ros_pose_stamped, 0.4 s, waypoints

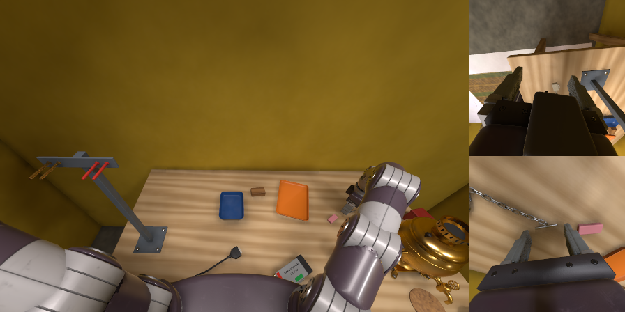R 460 -531 817, 0 0 -100, -64 77 0, 66. L 127 497 947, 0 0 -100, 96 -28 0, 94. Base. Camera 23 0 1567, 72 0 -70, 1 -100 0
right_pose: {position: {x: 0.4602, y: -0.5310, z: 0.8174}, orientation: {x: 0.340, y: -0.940, z: -0.002, w: 0.000}}
right_gripper: {position: 0.0661}
left_pose: {position: {x: 0.1274, y: 0.4970, z: 0.9471}, orientation: {x: 0.801, y: 0.598, z: -0.001, w: 0.001}}
left_gripper: {position: 0.0940}
base: {forward: 0.0000, left: 0.0000, turn_left: 0.000}

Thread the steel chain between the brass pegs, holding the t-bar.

right_pose: {position: {x: 0.4599, y: -0.5311, z: 0.8168}, orientation: {x: 0.342, y: -0.940, z: -0.002, w: 0.000}}
right_gripper: {position: 0.0631}
left_pose: {position: {x: 0.1274, y: 0.4972, z: 0.9470}, orientation: {x: 0.801, y: 0.598, z: -0.002, w: 0.001}}
base: {forward: 0.0001, left: 0.0000, turn_left: 0.000}
